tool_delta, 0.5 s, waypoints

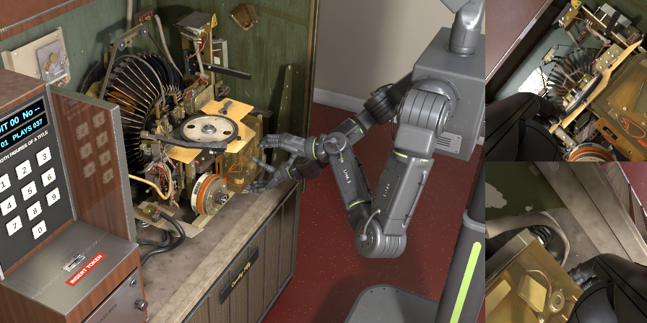R 29 1114 1554, -95 -13 30, -13 99 1, 81, tips 13 -13 102, 18 88 105, 3 90 105, -11 90 102, -24 88 86. L 93 939 1395, -57 79 22, 70 61 -39, 81, tips 13 11 103, 18 -89 104, 3 -90 106, -10 -90 102, -23 -88 86. Camera 1221, 0 57 82, 100 0 0

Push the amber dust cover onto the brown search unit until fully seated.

R504504507494501501493t512531504i500501500m500500500r500500500 L500499502500500500500t500500500i500500500m500500500r500500500l500500500
